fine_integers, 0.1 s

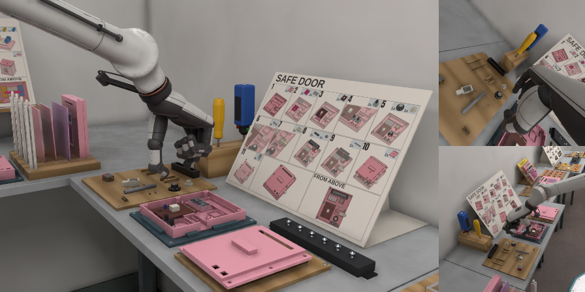R 468 -443 56, -1 1 -100, 76 -64 -2, 32, tips 22 29 162, 23 102 160, 9 62 106, -14 57 94, -30 55 84. Base. Camera -509 -517 362, 97 -2 -25, -2 -100 1
46766,-44309,5557,-28333,-13167,94,3166,2197,2874,16227,2295,10161,15956,864,6178,10554,-1365,5697,9367,-3047,5546,8423,0,0,0

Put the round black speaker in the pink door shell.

48753,-44296,4526,-28148,-13737,-142,2343,2331,3417,15477,2430,9197,15655,835,6187,10501,-1375,5733,9305,-2983,5576,8361,6,17,1
